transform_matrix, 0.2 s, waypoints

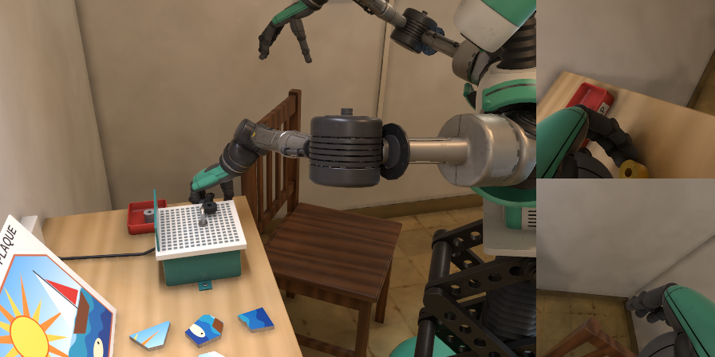R 572 -148 296, 0 0 -100, 100 0 0, 96, tips 15 -12 123, 21 106 124, 4 106 125, -13 107 122, -28 104 102. L 624 169 23, -1 1 -100, -100 -4 1, 24, tips 15 -27 124, 23 -66 125, 7 -65 126, -10 -40 66, -21 -39 59. Camera 177 990 593, 32 -82 -47, -93 -36 -1
right matrix: 0.000 1.000 -0.002 0.572 1.000 0.000 0.000 -0.148 0.000 -0.002 -1.000 0.296; gripper: 0.096; thumb: 0.015 -0.012 0.123; index: 0.021 0.106 0.124; middle: 0.004 0.106 0.125; ring: -0.013 0.107 0.122; little: -0.028 0.104 0.102
left matrix: 0.039 -0.999 -0.006 0.624 -0.999 -0.039 0.007 0.169 -0.007 0.005 -1.000 0.023; gripper: 0.024; thumb: 0.015 -0.027 0.124; index: 0.023 -0.066 0.125; middle: 0.007 -0.065 0.126; ring: -0.010 -0.040 0.066; little: -0.021 -0.039 0.059

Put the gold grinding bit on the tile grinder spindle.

right matrix: 0.000 1.000 -0.001 0.572 1.000 0.000 0.000 -0.148 0.000 -0.001 -1.000 0.296
left matrix: 0.040 -0.999 -0.004 0.624 -0.999 -0.040 0.006 0.169 -0.006 0.004 -1.000 0.018; gripper: 0.018; thumb: 0.015 -0.025 0.124; index: 0.023 -0.061 0.125; middle: 0.007 -0.061 0.125; ring: -0.010 -0.040 0.065
